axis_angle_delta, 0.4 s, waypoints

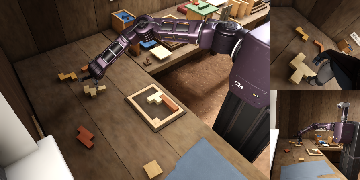R 435 -566 53, 0 0 -100, -30 -95 0, 41, tips 13 13 105, 20 66 105, 6 66 106, -8 34 55, -18 33 50. Base. Camera 707 179 795, -40 -57 -72, -81 58 -1

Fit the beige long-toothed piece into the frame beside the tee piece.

position: 0.1 0.0 -3.2; gripper: 4.1; thumb: 0.0 0.0 0.0; index: 0.0 0.0 0.0; middle: 0.0 0.0 0.0; ring: 0.0 0.0 0.0; little: 0.0 0.0 0.0
base: 0.0 0.0 0.0
